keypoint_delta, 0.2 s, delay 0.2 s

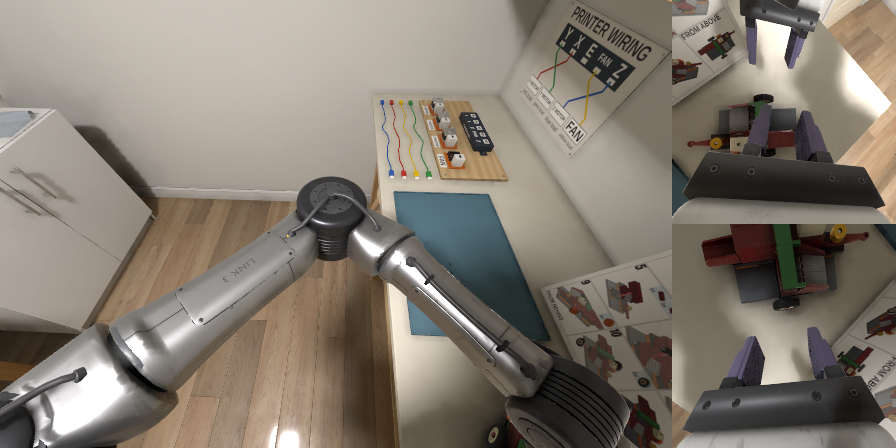R 397 485 -173, -29 85 44, 64 -17 75, 55. L 297 425 -98, 45 71 -55, -77 0 -63, 32. Base. Head 34 54. Camera 596, 0 81 59, 100 0 0

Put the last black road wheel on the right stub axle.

R503500495501501500500501500 L494501497494500495506500505
